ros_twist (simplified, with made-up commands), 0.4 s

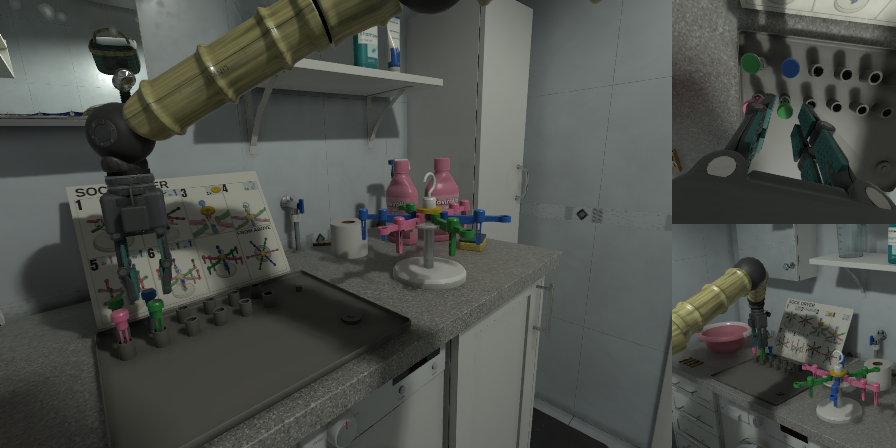R 903 106 118, 1 0 -100, -27 -96 0, 32. Base. Camera 326 224 307, 71 -67 -22, -69 -72 -5

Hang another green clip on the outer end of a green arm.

twist: {linear: {x: 0.000, y: -0.006, z: -0.053}, angular: {x: 0.00, y: 0.00, z: 0.00}}
gripper: {position: 0.032}
cmd_vel: {linear: {x: 0.000, y: 0.000}, angular: {z: 0.000}}
